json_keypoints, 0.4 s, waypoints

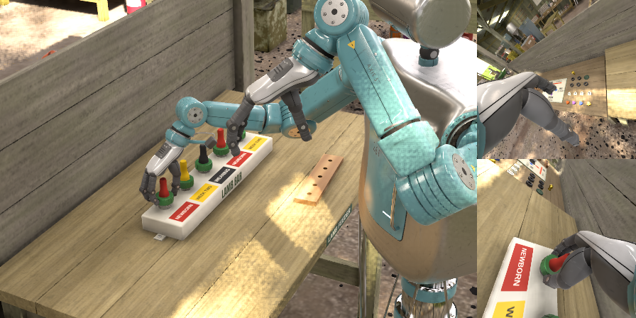R 553 -369 77, -1 -1 -100, 94 35 -1, 40, tips 14 19 124, 24 74 125, 7 74 125. L 458 250 530, 0 0 -100, -100 0 0, 96, tips 15 12 123, 21 -106 124, 4 -106 125. Base. Camera 764 1272 1087, -21 -85 -48, -97 25 -2
{"right": {"points": [554.3, -367.9, 197.4, 524.9, -379.3, 77.8, 581.3, -358.3, 77.1], "thumb": [14.4, 19.0, 124.4], "index": [24.3, 74.3, 125.1], "middle": [6.7, 74.1, 124.9]}, "left": {"points": [458.4, 250.6, 649.8, 400.5, 250.1, 529.8, 516.5, 250.2, 529.9], "thumb": [15.2, 12.0, 123.1], "index": [21.2, -105.7, 124.2], "middle": [4.1, -106.2, 125.3]}, "base": [0.0, 0.0, 0.000]}

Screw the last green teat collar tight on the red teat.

{"right": {"points": [554.3, -367.8, 197.7, 534.3, -355.6, 77.8, 573.5, -379.7, 77.6], "thumb": [16.7, 32.4, 122.3], "index": [23.7, 68.2, 124.2], "middle": [6.6, 67.9, 123.6]}, "left": {"points": [457.5, 250.2, 649.9, 399.5, 250.1, 529.9, 515.5, 250.1, 529.9]}, "base": [-0.4, -0.4, 0.000]}
